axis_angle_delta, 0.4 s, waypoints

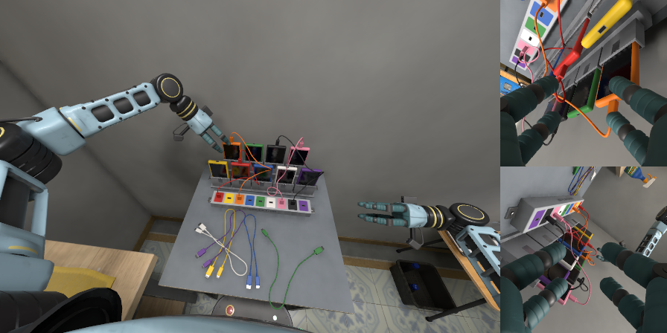R 410 -311 150, 9 97 -21, -58 22 78, 30, tips 19 -23 131, 19 23 131, -19 23 131, -19 -23 131. L 564 169 242, 12 -50 -86, 79 58 -23, 42, tips 19 29 131, 19 -29 131, -19 -30 131, -19 30 131. Base. Camera 132 9 620, 66 8 -75, 13 -99 0

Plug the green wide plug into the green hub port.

right position: 0.0 0.0 0.0; index: 0.0 0.0 0.0; middle: 0.0 0.0 0.0; ring: 0.0 0.0 0.0
left position: -7.5 -7.9 -2.5; rotation: -0.35 0.41 0.85 37.8; gripper: 4.3; index: 0.0 0.0 0.0; middle: 0.0 0.0 0.0; ring: 0.0 0.0 0.0
base: 0.0 0.0 0.0
